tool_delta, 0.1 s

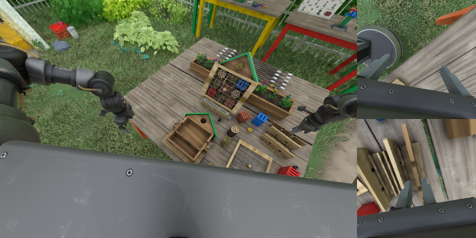R 711 676 290, 0 100 0, 76 1 65, 21. L -281 616 312, 1 100 0, 6 0 100, 110. Base. Camera 776, 0 88 48, 100 0 0

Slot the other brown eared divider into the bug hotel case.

R500500500500500500500 L500500500 B500500500
